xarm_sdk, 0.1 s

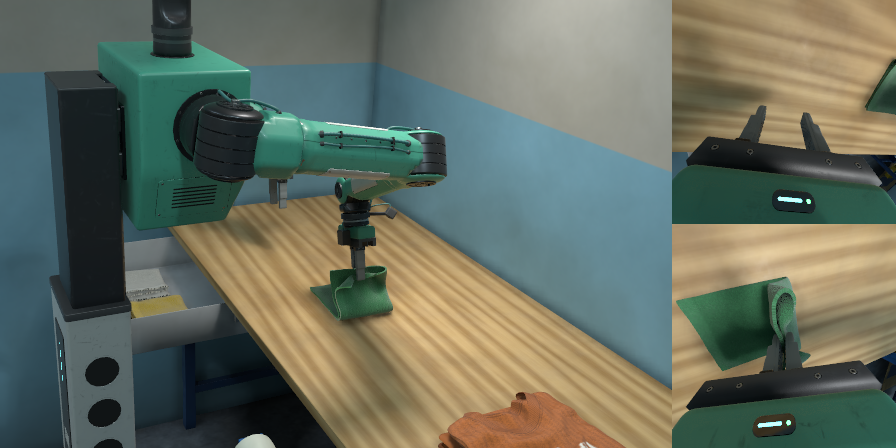R 513 21 896, -2 -30 -95, -4 -95 30, 6. L 479 429 943, 0 -14 -99, -1 -99 14, 52. Base. Camera -367 -1408 1696, 46 81 -37, 88 -47 6
right.set_servo_cartesian([513.1, 20.8, 896.0, 162.5, 0.4, -2.7])
right.set_gripper_position(46)
left.set_servo_cartesian([479.1, 428.8, 943.2, 171.8, -0.1, -0.6])
left.set_gripper_position(401)
base.move(0.0, 0.0, 0.0)

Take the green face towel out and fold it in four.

right.set_servo_cartesian([515.0, 37.6, 891.8, 158.5, -0.3, -2.7])
right.set_gripper_position(33)
left.set_servo_cartesian([479.2, 428.7, 943.1, 171.7, -0.1, -0.7])
base.move(-0.1, 0.0, 0.0)
